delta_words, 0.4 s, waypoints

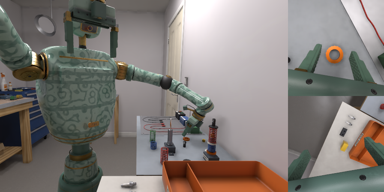R -139 -62 448, 0 100 0, 76 0 65, 110. L 265 338 926, -37 88 29, 62 0 79, 57. Base. Camera 1242, 0 13 99, 100 -3 0

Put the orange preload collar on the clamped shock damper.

R right 0 L right 2 down 27 tipaway 0 B500500500
